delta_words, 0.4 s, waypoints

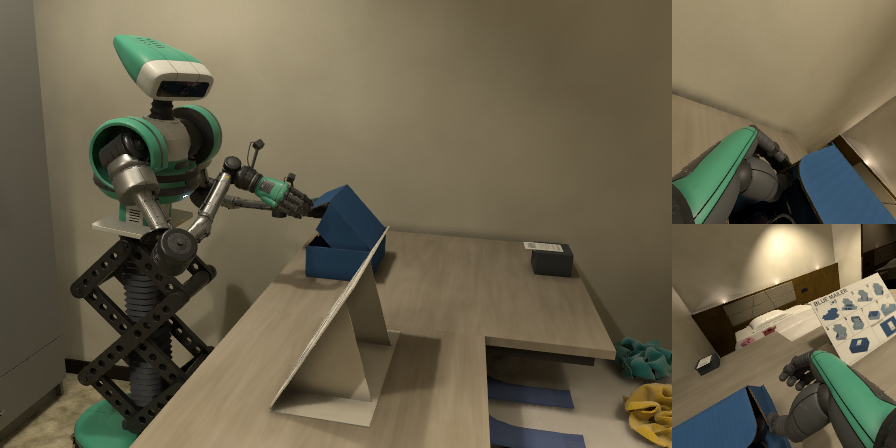R -78 429 1757, 72 56 40, 53 -9 -84, 46, tips 15 16 124, 21 77 126, 4 78 126, -13 78 122, -28 80 109. L 51 510 2051, 87 5 -49, -49 1 -87, 0, tips 15 -39 124, 20 -52 125, 5 -52 126, -13 -51 122, -28 -49 109. Base. Camera 1462, 1 27 96, 100 -3 0

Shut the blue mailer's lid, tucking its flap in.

R right 20 up 50 away 60 tipnear 24 ccw 12 tipleft 13 open 1t500499500m500500499r500501500l500500500 L down 2 tipaway 0t501466482i500514494m500511494r501508496l500499500 B500500500
